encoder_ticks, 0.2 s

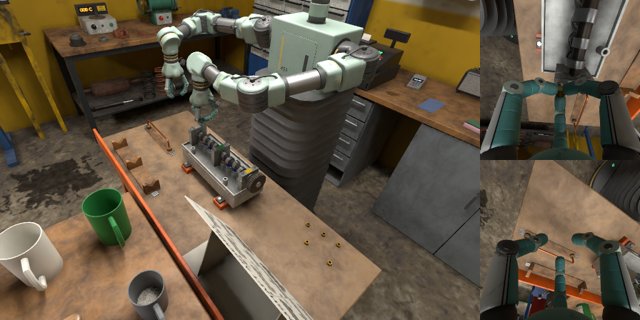R joints 63 81 -68 114 -130 107 89, 377 -452 200, 0 0 -100, 1 100 0, 44, tips 0 -31 146, 26 15 147, -26 15 146. L joints 80 -16 -89 78 -137 112 94, 391 -196 181, -1 0 -100, 80 60 0, 9, tips 0 13 131, 11 -6 131, -11 -6 131. Torso joints 495. Base. Camera 885 609 780, -50 -57 -65, -77 63 5
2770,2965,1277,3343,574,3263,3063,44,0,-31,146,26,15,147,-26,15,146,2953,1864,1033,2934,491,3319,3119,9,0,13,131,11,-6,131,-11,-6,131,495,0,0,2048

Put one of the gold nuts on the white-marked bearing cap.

2770,2965,1277,3343,574,3263,3063,45,0,-30,146,26,16,146,-26,15,146,2946,1863,1027,2934,484,3312,3123,0,0,6,126,0,0,123,0,0,123,495,0,0,2048
